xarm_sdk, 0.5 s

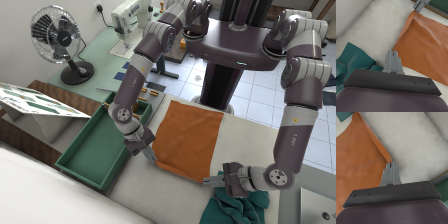R 671 -139 41, 23 49 -84, 91 -42 0, 2. L 671 79 41, 25 -69 -68, -94 -33 0, 2. Base. Camera 814 15 657, -49 -25 -84, -39 92 -4
right.set_servo_cartesian([670.5, -139.0, 40.6, 180.0, -32.9, 65.5])
right.set_gripper_position(19)
left.set_servo_cartesian([671.1, 78.7, 40.8, -179.6, -47.2, -70.8])
left.set_gripper_position(15)
base.move(0.0, 0.0, 0.0)

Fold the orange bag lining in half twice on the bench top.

right.set_servo_cartesian([702.6, -139.3, 26.2, 179.3, -33.1, 52.3])
right.set_gripper_position(274)
left.set_servo_cartesian([701.7, 78.7, 26.8, -178.6, -47.3, -64.7])
left.set_gripper_position(268)
